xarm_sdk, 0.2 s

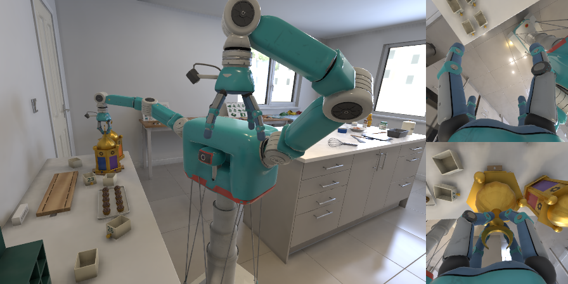R 276 -789 253, -1 -3 -100, -90 -43 2, 16, tips 0 -15 121, 14 0 122, 0 14 122, -15 0 121. L 377 317 483, 0 0 -100, 0 -100 0, 126, tips 0 73 123, 73 0 123, 0 -73 123, -73 0 123. Base. Camera 731 604 577, -69 -67 -27, -70 71 4
right.set_servo_cartesian([275.7, -789.2, 253.0, 178.8, -1.1, -64.5])
right.set_gripper_position(106)
right.move_thumb(0.0, -14.8, 121.4)
right.move_index(14.0, 0.0, 122.4)
right.move_middle(0.0, 14.4, 122.1)
right.move_ring(-15.3, 0.0, 121.3)
left.set_servo_cartesian([377.5, 317.2, 483.5, 179.9, 0.0, 0.2])
left.set_gripper_position(850)
left.move_thumb(0.0, 72.7, 123.1)
left.move_index(72.8, 0.0, 123.1)
left.move_middle(0.0, -72.8, 123.1)
left.move_ring(-72.8, 0.0, 123.1)
base.move(0.0, 0.0, 0.0)

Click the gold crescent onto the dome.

right.set_servo_cartesian([276.3, -789.1, 256.7, 178.8, -1.1, -64.5])
right.set_gripper_position(5)
right.move_thumb(0.0, 16.2, 96.4)
right.move_index(-28.0, 0.0, 78.4)
right.move_middle(0.0, -27.6, 79.2)
right.move_ring(25.6, 0.0, 81.4)
left.set_servo_cartesian([377.5, 317.7, 483.4, 179.8, 0.0, 0.2])
base.move(0.2, 0.0, 0.0)
